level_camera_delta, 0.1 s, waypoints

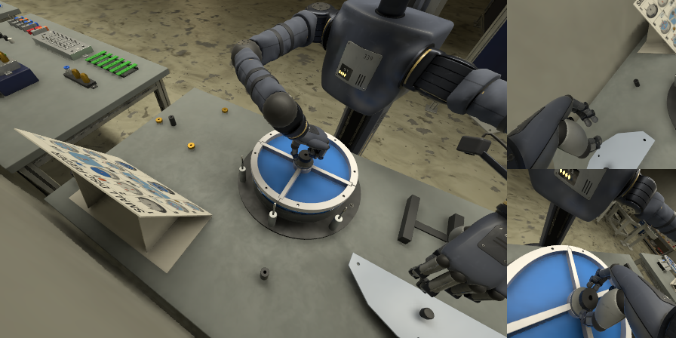R 159 507 434, 1 100 0, 97 -1 25, 42, tips 15 18 125, 23 75 126, 7 75 125, -10 40 66, -22 39 59. L 294 398 97, 0 100 0, 79 0 62, 24, tips 15 -27 125, 24 -66 126, 6 -66 125, -10 -40 66, -22 -39 60. Base. Camera 641, 1 80 60, 100 -1 0

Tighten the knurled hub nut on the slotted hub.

R500500500500469501478t500506500i500495499m500496499r500500500l500500499 L500500500501499500501t500500500i500500500m501500500r500500500l500500500 B500500500
